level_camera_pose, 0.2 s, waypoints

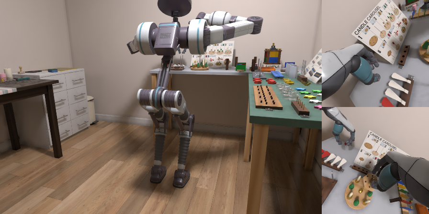R 369 -5 2206, -3 100 9, 42 -7 90, 25, tips 21 36 153, 34 81 154, 9 81 154. L 218 68 2470, 0 100 -1, -87 -1 -49, 25, tips 21 -35 153, 34 -81 154, 9 -81 154. Base. Camera 1032, -1 26 97, 100 2 0
R592499801497600509542493590025t500500500i500500500m500500500 L555517867500600499413499451025t500500500i500500500m500500500 B500500500

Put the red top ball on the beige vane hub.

R597495801497600508539493592025 L554518872500600503410501456025
